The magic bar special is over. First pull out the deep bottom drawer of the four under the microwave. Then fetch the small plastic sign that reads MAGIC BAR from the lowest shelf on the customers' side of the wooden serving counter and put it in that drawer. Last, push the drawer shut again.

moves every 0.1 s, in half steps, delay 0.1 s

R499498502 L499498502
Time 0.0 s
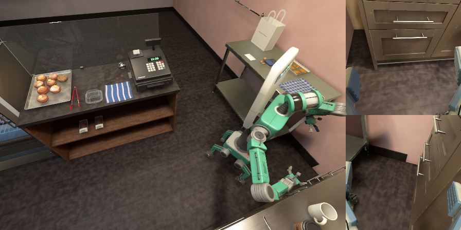C553 R763804342585529543545502411116e645746300 L863810447513539409408470474116e841721447

B498499496
B492496484
B483492468
B474488452
B467485440
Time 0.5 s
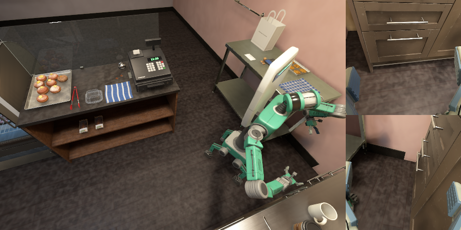C553 R753804341588529538539502408116e636746304 L859811440508539408407469479116e838721443

R494496498 L494492498 B463483431
B460483426
B459483425
B461485429
B466486436
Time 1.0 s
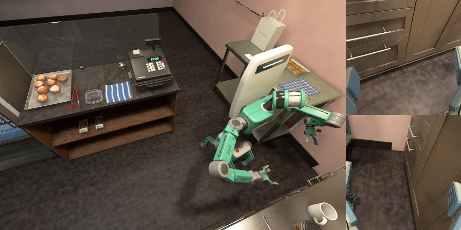C553 R706804343595528516516502401116e586746334 L833810412485539409405470503116e815721421

B472488447
B480491462
B489495479
hold
hold
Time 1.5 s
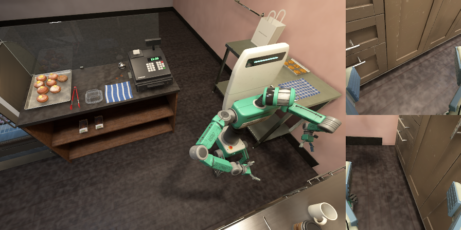C553 R681803349596528502501502400116e557746362 L816810399473539412406470516116e798722409

hold
hold
hold
hold
hold
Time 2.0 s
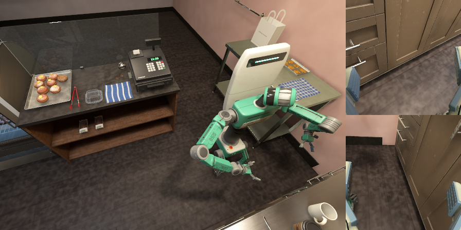C553 R682804349596529502501502400116e557746362 L817810399472539412406470516116e797721409

hold
R501498504
R505498512498496499500
R516496525496490499500
R525496543495482496500e535484473
R533496559493476496500e550474464 Le500502500
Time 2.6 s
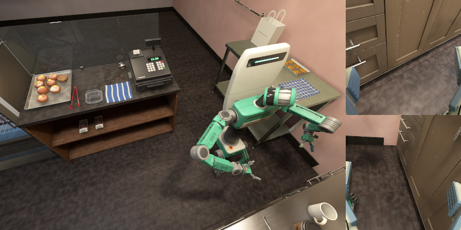C553 R683804351596528505504501400116e558746361 L817810399473539412406470516116e797721409

R535498573489470495500e564466460
R536498585487466496500e572460459
R530502592485462496500e585452458
R519504593483460495500e592444462
R508506588481462494500e605436468
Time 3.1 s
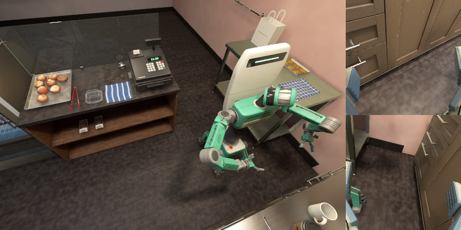C553 R691804370593526527530491405116e574738352 L817810399473539412406470516116e797721409

R498510579480464496500e609428475
R487512565478466498500e615422485
R477512550475470499500e613418497
R472512533473474500500e612416508
R468510518470478502500e607422519
